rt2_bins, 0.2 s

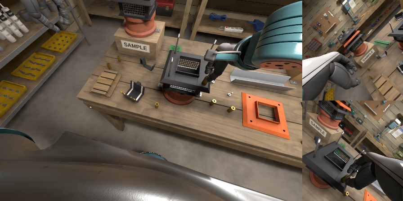R 467 -101 219, 1 5 -100, 100 0 1, 15, tips 15 29 125, 24 59 126, 6 60 126. L 440 378 321, 10 -1 -99, -99 9 -10, 21, tips 15 -29 125, 24 -65 126, 7 -65 125. Base. Camera 168 18 513, 45 13 -88, 27 -96 0

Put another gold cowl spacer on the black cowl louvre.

0 128 125 160 128 128 128 162 128 121 128 128 138 128 128 138 128 128 128 128 128 128 128 198 128 128 128 128 128 128 128 128 128 128 128 128
